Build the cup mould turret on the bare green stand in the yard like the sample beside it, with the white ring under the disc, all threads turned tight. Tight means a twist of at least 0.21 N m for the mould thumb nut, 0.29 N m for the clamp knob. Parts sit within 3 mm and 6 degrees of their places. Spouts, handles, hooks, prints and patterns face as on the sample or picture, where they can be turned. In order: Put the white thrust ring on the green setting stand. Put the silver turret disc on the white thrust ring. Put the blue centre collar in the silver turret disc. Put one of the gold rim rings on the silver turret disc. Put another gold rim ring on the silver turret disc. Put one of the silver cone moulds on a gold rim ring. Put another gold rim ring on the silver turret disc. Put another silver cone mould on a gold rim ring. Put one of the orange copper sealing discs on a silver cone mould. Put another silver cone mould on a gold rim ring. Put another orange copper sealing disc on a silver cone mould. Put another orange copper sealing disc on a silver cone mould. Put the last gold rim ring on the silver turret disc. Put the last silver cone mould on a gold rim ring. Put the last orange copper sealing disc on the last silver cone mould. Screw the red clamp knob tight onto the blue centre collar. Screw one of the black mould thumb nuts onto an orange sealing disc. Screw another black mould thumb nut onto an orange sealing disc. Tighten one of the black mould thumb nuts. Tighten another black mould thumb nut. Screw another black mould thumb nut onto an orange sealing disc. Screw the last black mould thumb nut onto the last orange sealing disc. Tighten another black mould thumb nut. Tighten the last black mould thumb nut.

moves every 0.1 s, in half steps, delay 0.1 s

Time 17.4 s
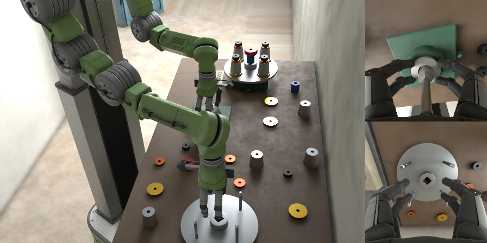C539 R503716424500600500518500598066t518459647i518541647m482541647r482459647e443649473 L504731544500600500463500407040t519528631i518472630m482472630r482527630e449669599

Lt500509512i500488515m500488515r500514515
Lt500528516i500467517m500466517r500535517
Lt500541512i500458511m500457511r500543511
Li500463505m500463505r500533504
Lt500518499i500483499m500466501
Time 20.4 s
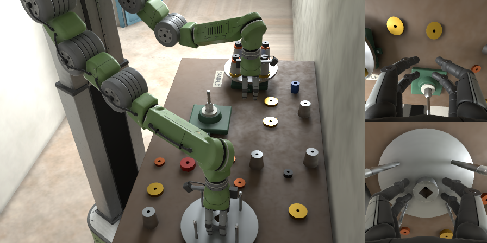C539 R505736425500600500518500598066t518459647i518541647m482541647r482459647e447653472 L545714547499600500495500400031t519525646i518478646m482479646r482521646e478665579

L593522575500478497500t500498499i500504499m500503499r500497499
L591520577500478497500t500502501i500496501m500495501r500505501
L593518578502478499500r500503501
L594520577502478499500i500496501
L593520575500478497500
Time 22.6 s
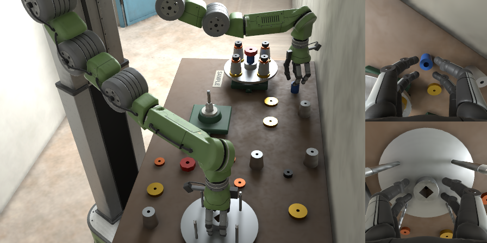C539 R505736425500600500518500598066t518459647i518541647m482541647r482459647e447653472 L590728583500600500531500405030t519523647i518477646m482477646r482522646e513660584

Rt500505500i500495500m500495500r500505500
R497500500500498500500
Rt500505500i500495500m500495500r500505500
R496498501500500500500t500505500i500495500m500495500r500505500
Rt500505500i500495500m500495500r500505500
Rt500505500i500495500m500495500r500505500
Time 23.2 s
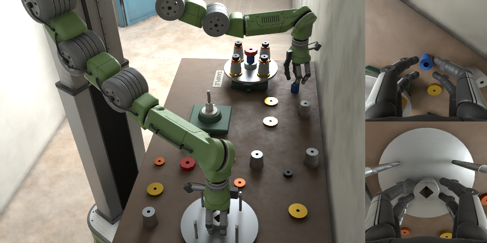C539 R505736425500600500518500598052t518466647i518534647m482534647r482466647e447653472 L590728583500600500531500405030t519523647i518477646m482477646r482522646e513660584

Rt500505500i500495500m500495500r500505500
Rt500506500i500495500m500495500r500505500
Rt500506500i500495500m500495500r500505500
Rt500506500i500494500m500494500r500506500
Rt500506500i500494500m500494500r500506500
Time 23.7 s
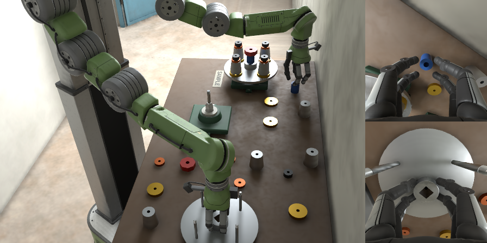C539 R505736425500600500518500598037t518474647i518527647m482528647r482473647e447653472 L590728583500600500531500405030t519523647i518477646m482477646r482522646e513660584

Rt500502499i500499499m500498499r500501499
Rt500513495i500482494m500482494r500518494
Rt500524490i500466485m500466485r500534485
Rt500532485i500457477m500455476r500544476
Rm500457477r500543477
L497496500
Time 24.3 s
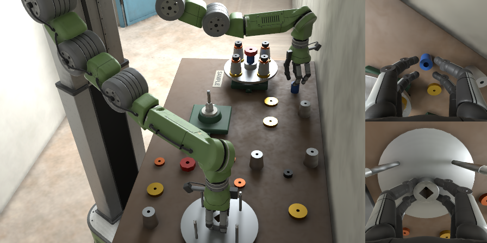C539 R505737425500600500518500598029t520479646i518523646m482524646r482476646e447653472 L590728583500600500531500405030t519523647i518477646m482477646r482522646e513660584

hold
Rt498528486
R498494501 L497498500
R497484503
R498470507
R499444520
R500422537
R497414561
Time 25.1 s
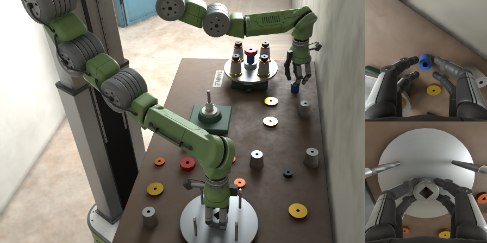C539 R505731427500600500518500598029t520479646i518523646m482524646r482476646e444654476 L590728583500600500531500405030t519523647i518477646m482477646r482522646e513660584

R496404581
R498410595
R501422598
R499440602
R499444605
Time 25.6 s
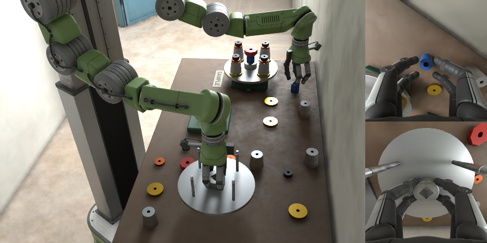C539 R504712449500600499518501598029t520479646i518523646m482524646r482476646e437655489 L590728583500600500531500405030t519523647i518477646m482477646r482522646e513660584

R499450608
R499456610
R497462612
R497466615
R497470615
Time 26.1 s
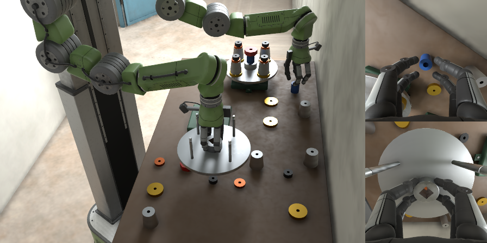C539 R504703476500600499518501598029t520479646i518523646m482524646r482476646e431655501 L590728583500600500531500405030t519523647i518477646m482477646r482522646e513660584

R498472613
R498474613
R497476615
R497476615
R497476615i501459478m501458477r501542478
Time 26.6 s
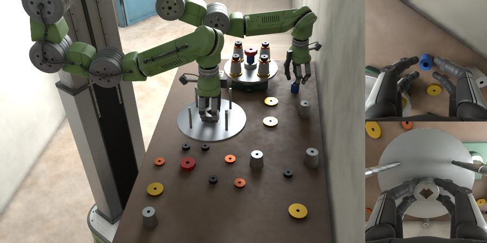C539 R504699505500600499518501598029t520479646i518523646m482524646r482476646e429656509 L590728583500600500531500405030t519523647i518477646m482477646r482522646e513660584

R496476613i501459478m501458477r501542478
R496476613i501459478m501458477r501542478
R496478607i501459478m501458477r501542478
R498480598i501459478m501458477r501542478
R496496578i502459477m502458477r502542477
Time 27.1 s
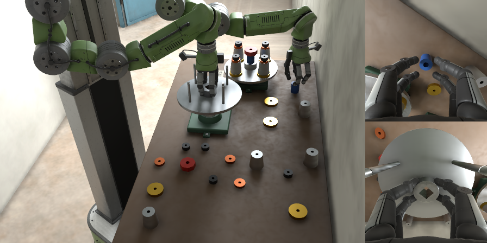C539 R504695533500600499518501598029t520479646i518523646m482524646r482476646e432655518 L590728583500600500531500405030t519523647i518477646m482477646r482522646e513660584

R496510556i502459478m502458477r502542478e506504516
R495518531i502459477m502458477r502542477
R496512511i502459477m502458477r502542477
R497504500i502459477m502458477r502542477
R497496500i502459478m502457477r502542478
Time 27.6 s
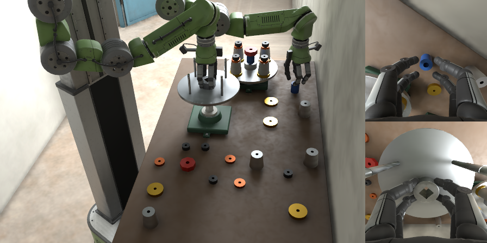C539 R504699544500600500518500598029t520479646i518523646m482524646r482476646e432657521 L590728583500600500531500405030t519523647i518477646m482477646r482522646e513660584

Ri502459478m502457477r502542478
Ri502459477m502457476r502542477
R497494500i502459477m502458476r502542477
R496504498i502459478m502458477r502542477
R497518497i502459478m502458477r502542477
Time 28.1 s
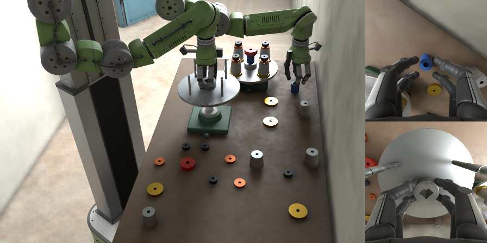C539 R504700544500600500518500598029t520479646i518523646m482524646r482476646e432657521 L590728583500600500531500405030t519523647i518477646m482477646r482522646e513660584

R496538498i502459478m502458477r502542477
R497550500i502459478m502458477r502542477
R497546500i502459477m502458477r502542477
R497532500i502459477m502458477r502542477
R497518500i502459477m502457476r502542477
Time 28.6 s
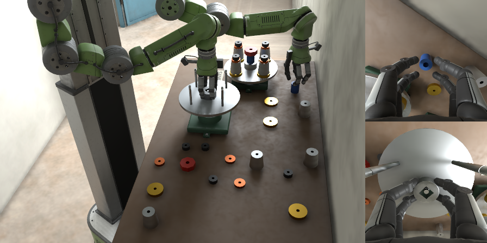C539 R504712544500600500518500598029t520479646i518523646m482524646r482476646e431663520 L590728583500600500531500405030t519523647i518477646m482477646r482522646e513660584

R494512500i502459478m502458477r502542477
R496508501i502459478m502458477r502542477
R496512501i502459478m502458477r502542477
R497518500500496497500i502459477m502457476r502542477
R497522500502492499500i503459477m503457476r503542477
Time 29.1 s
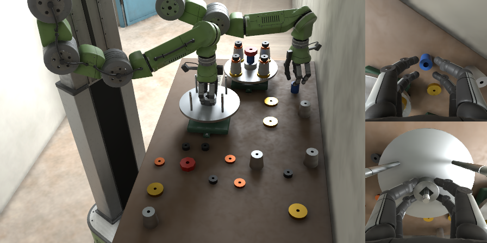C539 R504718544500600500518500598029t520479646i518523646m482524646r482476646e430666520 L590728583500600500531500405030t519523647i518477646m482477646r482522646e513660584

R497522500500492500500i503459478m503457477r503542478
R499516498500494500500i503459478m503458477r503542477
R497506500i503459478m503458477r503542477
R497496500500498497500t498528487i503459478m503458477r503542477
R499494498i503459477m503458476r503542477
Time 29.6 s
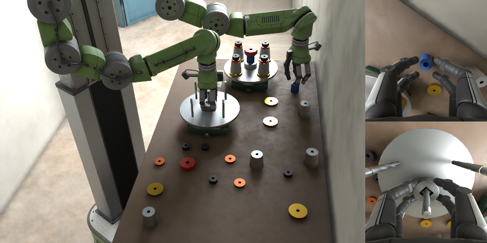C539 R504723544500600500513500599029t520479646i518523646m482524646r482476646e430667520 L590728583500600500531500405030t519523647i518477646m482477646r482522646e513660584

Ri503459477m503457476r503542477
R499500498t499522491i502467485m502466485r502533485 L497500500t500497500i500502500m500502500r500498500
R499502498500498500500t499508498i501488497m501488497r501512497 L497510500t500495500i500504500m500504500r500495500
Rt500499500i500500501m500501500r500500501 L497524500t500495500i500504500
Rt500499500i500501500m500501500r500499500 L497534500t500495500i500504500m500504500r500495500
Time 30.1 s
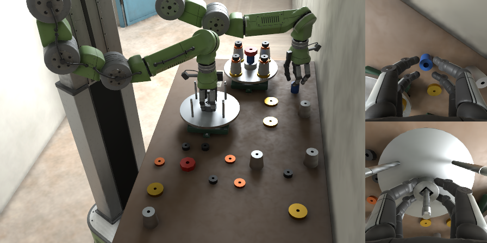C539 R504723544501600500512500599031t520477646i518524646m482526647r482475647e430667520 L590731583500600500531500405023t519519647i518480646m482480646r482519646e513660584

R499502498t500499500i500501500m500501500r500499500 L499538498t500495500i500504500m500504500r500495500
Rt499498499i500501499m500502499r500499499 L499532498t500495500i500504500m500504500r500495500
R496502498498502501500t499494500i500505500m500505500r500495500 L499522498t500495500i500504500m500504500r500495500
R496500498t498487500i500512500m500512500r500488500 L497510500t500495500i500504500m500504500r500495500
R494496500t498485500i500514499m500510500r500490500 Lt500495500i500504500m500504500r500495500
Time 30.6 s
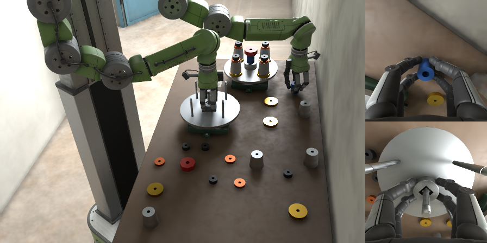C539 R504723544500600500513500599045t519469646i518531647m482531646r482469647e431667520 L590738583499600500531500405010t519512647i518485646m482486646r482512647e514662584

R493486498t499491500i500509500 Lt500495500i500499500m500504500r500501500
R493470498t500498500i500503500 Lt500499500i500501500m500501500r500499500
R494444500 Lt500496498i500507498m500505498r500494498
R494422500i500499500 Lt500494496i500513495m500510496r500487495
R493416492 Lt500491495i500515493m500513494r500485493
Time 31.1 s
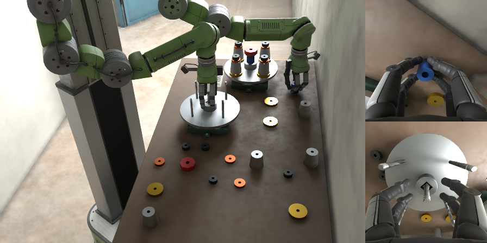C539 R504713544500600500512500599062t518461646i518539646m482538646r482462646e431664520 L590738583500600500531500405006t519509646i518487646m482488646r482510646e514662584

R487428482500498500500 Li500513494r500487494
R474452459
R460474436500496500500 L497494500t499493497i500512496
R446488411498494501500e444492467 L495484497e503500500
R439496397498494501500e436494466 L490470495e492498499
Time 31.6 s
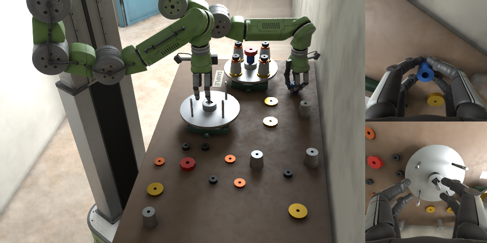C539 R497701531501600500510500600061t519462646i518539646m482538646r482462646e423660515 L590737583500600500531500405005t519508646i518488646m482489646r482509646e514662584

R437514395498494501500 L480450486
R440532398498494501500 L468434475
R437548395498494501500 L449420457
R435556390498494501500 L432416440
R432560387498492501500 L417420427
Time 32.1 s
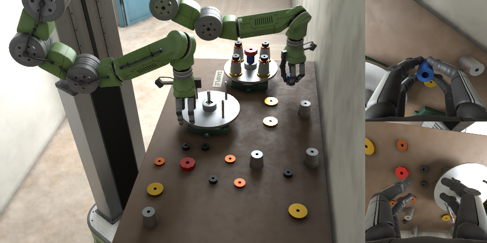C539 R482709504501600501504499600061t519462646i518539646m482538646r482462646e406663509 L581721575501600500531500405005t519508646i518488646m482489646r482509646e503663581

R431560385498492501500 L409430418
R431560385497494500500 L403440414
R434560385497494500500e472508511 L402450413e464498489
R436560388497494500500 L399458413
R439556394497494500500 L398466411
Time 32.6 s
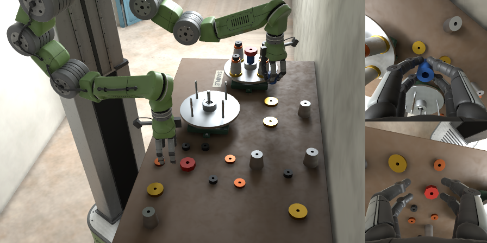C539 R465725475500600501498499600061t519462646i518539646m482538646r482462646e397666511 L557706553501600500531500405005t519508646i518488646m482489646r482509646e486664577

R449550412497494500500 L397472410
R459544435 L397476410
R477536462 L398480411i500513494m500510496
R488526484 L399482418
R496512495 L407484443
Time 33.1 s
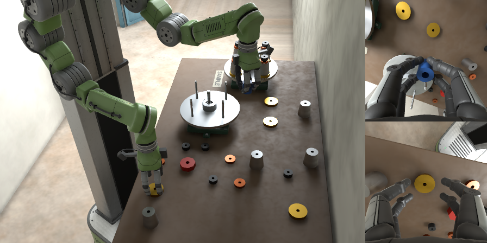C539 R457735460500600500495500600061t519462646i518539646m482538646r482462646e399669511 L532700531501600500531500405004t519508646i518488646m482489646r482509646e475663576

R497504500 L414488472
R498500501500498500500 L424488511
L431488539
L432488562
L432490568
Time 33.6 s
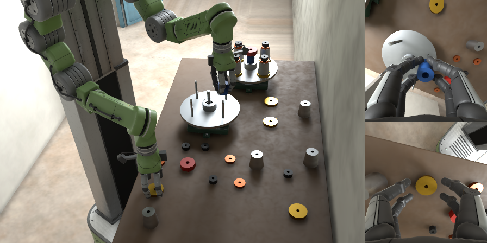C539 R457736460500600500495500600061t519462646i518539646m482538646r482462646e399669510 L513697534500600500531500405004t519508646i518488646m482489646r482509646e463662586

L444502560
L459518544
L476526527
L489524512
L497514503
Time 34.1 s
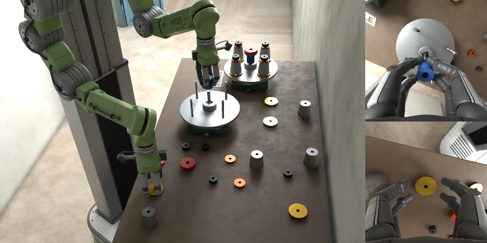C539 R457736460500600500495500600061t519462646i518539646m482538646r482462646e399669510 L503701543500600500531500405004t519508646i518488646m482489646r482509646e453664596

L498504501
hold
hold
hold
hold
R501500502 L500502503
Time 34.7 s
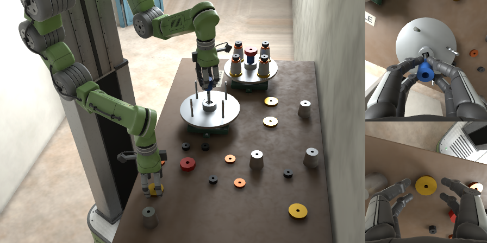C539 R457736460500600500495500600061t519462646i518539646m482538646r482462646e399669510 L503701544500600500531500405004t519508646i518488646m482489646r482509646e453664596

hold
hold
hold
L500504500
L503512500
L503516500
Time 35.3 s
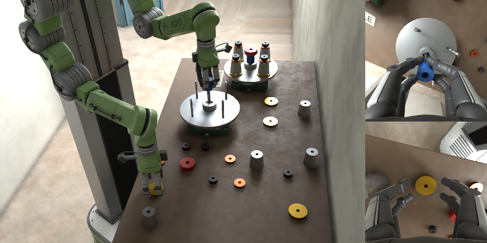C539 R457736460500600500495500600061t519462646i518539646m482538646r482462646e399669510 L504702544500600500531500405004t519508646i518488646m482489646r482509646e453665596

L500518500
L498524501
L498532501
L498542501
L500548500
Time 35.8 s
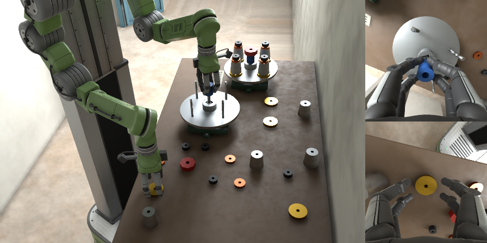C539 R457736460500600500495500600061t519462646i518539646m482538646r482462646e399669510 L504709544500600500531500405004t519508646i518488646m482489646r482509646e452669596

L500540500
L498526501499500498500
hold
hold
L498500501
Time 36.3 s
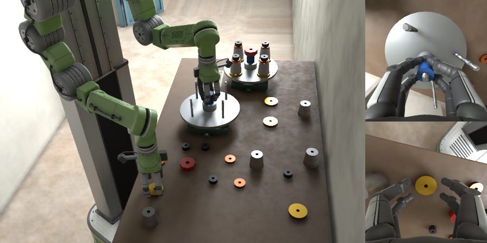C539 R457736460500600500495500600061t519462646i518539646m482538646r482462646e399669510 L504716544500600500531500405004t519508646i518488646m482489646r482509646e451672597

hold
hold
R498512501t500503500i500497500m500497500r500503500 Lt499495498i500509496m500508497r500491496
R498524501t500505500i500495500m500495500r500505500 L498500501500498500500t500498499i500503499m500503499r500497499
R498524501 Lt500501500i500499500m500499500r500501500
R500514500t500505500i500495500m500495500r500505500 L500498500t500501500i500499500m500499500r500501500
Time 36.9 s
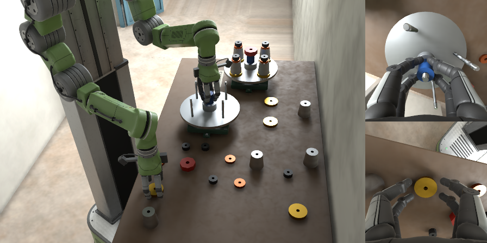C539 R457739460500600500495500600054t519466646i518535646m482535646r482466646e399670510 L504716544500600500532500405006t519509646i518487646m482488646r482511646e451672597

Rt500505500i500495500m500495500r500505500 L500496500t500502500i500499500m500498500r500502500
R498502501i500495500m500495500r500505500 L500494500t500502500i500498500m500498500r500502500
Rt500505500i500495500m500496500r500505500 L498486501t500507500i500494500m500494500r500506500
Rt500504500i500495500m500496500r500505500 L498474501t499515500i500488500m500487500r500512500
Rt500504500m500496500r500505500 L500454500t499518500i500484500m500483500r500516500
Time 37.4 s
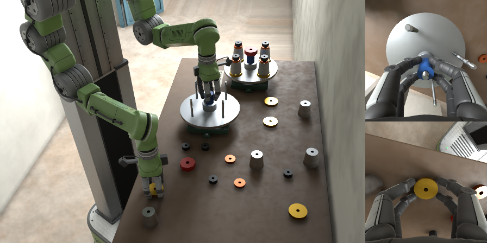C539 R457740460500600500495500600042t519472646i518530646m482529646r482472646e399670510 L504713544500600500532500405021t519517646i518481646m482482646r482517646e452671597

Rt500504500i500495500m500496500r500505500 L503440497500502500500t500518500i500482500m500481500r500518500
Rt500499500m500496500r500505500 L517444485500506500500t500512500r500515500
Ri500495500m500501500 L531458475500514500500t500507500i500493500m500493500
Ri500495500r500499500 L555476462501522502500
Rt500502500i500498500m500497500r500503500 L571492456500528500500
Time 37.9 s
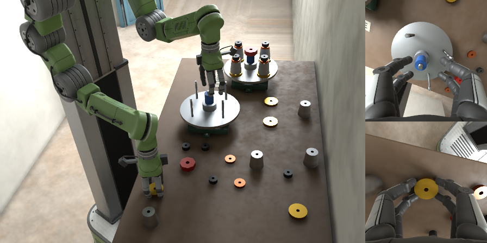C539 R457740460500600500495500600038t519472646i518526647m482527646r482475647e399670510 L510702539500600500523500403056t518536646i518464646m482464646r482536646e458665590

Rt500507499i500492498m500490498r500509498 L578510458500530500500
R498500501t500511497i500486495m500484495r500516495 L579526465499530498500
R500490503t500512496i500483494m500483494r500518494 L584548474499534498500
R501476507i500484495m500484495 L593564482499536498500
R506450516t500508498i500487497m500487497r500515496 L601574494500538497500
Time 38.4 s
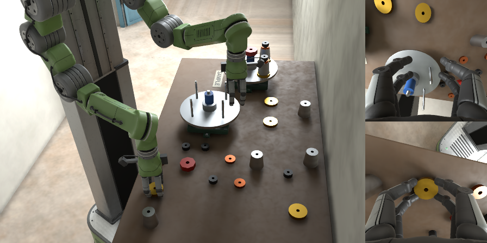C539 R457738461500600500495500600033t519476646i518524646m482524646r482476646e398670511 L532711531499600501494500400057t518536646i518464646m482464646r482536646e474667577

R511430530t500506499i500490498m500490498r500512497 L603576505497538497500
R522412552t500507498i500489497m500488497 L600576516497536497500
R529406573t500508498i500487496m500486496r500514496 L589572523497532497500
R538410592500498500500t500510497i500485495m500485495r500516495 L568564523499524496500
R542422602i500484495m500484495r500517494 L544556517499516496500
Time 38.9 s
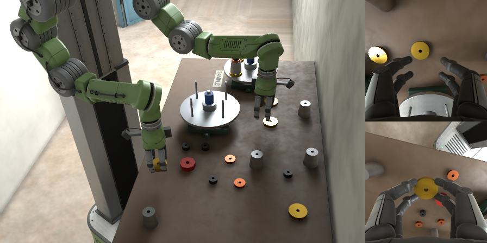C539 R463718475500600499494501600033t519475646i518524646m482524646r482476646e396664512 L555729534499600501466500406057t518536646i518464646m482464646r482536646e488669571

R545434609 L522540510
R548442615503498500500i500485495 L508526506499504498500
R549452619503496500500 L500514503
R550460621
R552462622
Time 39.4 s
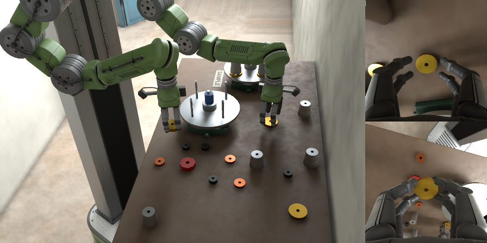C539 R476704504500600499492501600033t519475646i518524646m482524646r482476646e401661510 L558736535500600500462500407057t518536646i518464646m482464646r482536646e490670571

R549464619503498500500 L498498501
R544466608
R538476592502498499500e550484517
R529494570
R519512549
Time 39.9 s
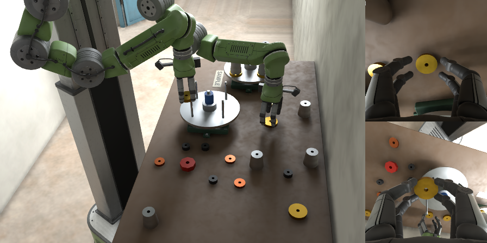C539 R487698529500600499491501600033t519475646i518524646m482524646r482476646e414658513 L559735535500600500462500407057t518536646i518464646m482464646r482536646e490669571

R509520529
R503518513
R498510504
hold
R497498500
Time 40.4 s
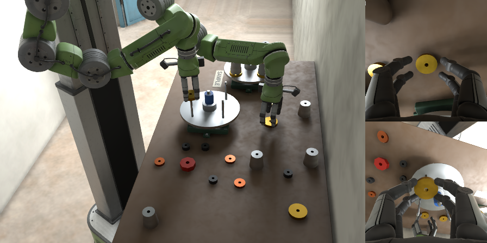C539 R488702533500600500491500600033t519475646i518524646m482524646r482476646e416660514 L559736535500600500462500407057t518536646i518464646m482464646r482536646e490669571

hold
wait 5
R497504500
R497512500 L497498500
R497516500
R497516500500498500500
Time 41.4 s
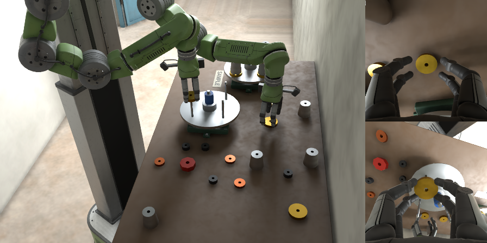C539 R488705533500600500491500600033t519475646i518524646m482524646r482476646e416662514 L559736535500600500462500407057t518536646i518464646m482464646r482536646e490669571

R499520496500494500500
R500530494500490500500
R502544496
R500562497
R499562498 L499498498
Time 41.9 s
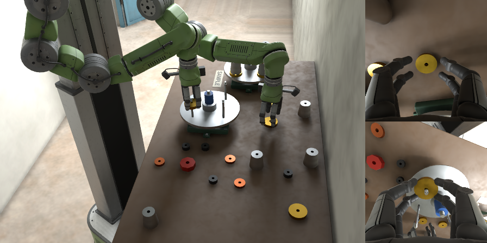C539 R489714532500600500486500599033t519476646i518524646m482524646r482476646e415666514 L558736535500600500462500407057t518536646i518464646m482464646r482536646e490669571

R497556500
R498540501
R497524500
R497510500
hold
